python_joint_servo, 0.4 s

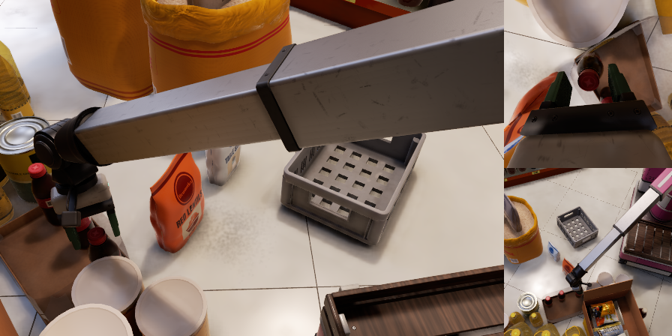R joints 33 61 312 316 14 -77 38, 782 -504 189, -9 33 -94, 97 25 0, 61. Camera 585 19 854, -13 -69 -71, -98 18 1
arm.servo_j([0.582, 1.073, 0.312, 0.316, 0.237, -1.344, 0.655])
arm.gripper.move(0.061)

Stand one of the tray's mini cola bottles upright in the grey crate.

arm.servo_j([0.582, 1.064, 0.315, 0.319, 0.238, -1.337, 0.652])
arm.gripper.move(0.034)
